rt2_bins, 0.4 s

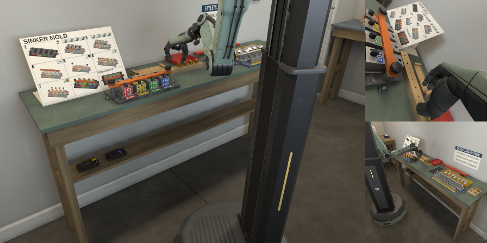R 214 -596 957, 8 -31 -95, 91 -36 20, 48, tips 19 22 149, 30 89 150, 8 88 150, -13 49 79. Base. Camera 336 900 1420, -9 -87 -49, -99 11 -1

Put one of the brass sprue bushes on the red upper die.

0 111 86 119 178 134 71 177 129 136 127 128 123 127 128 122 127 128 128 126 128 128 128
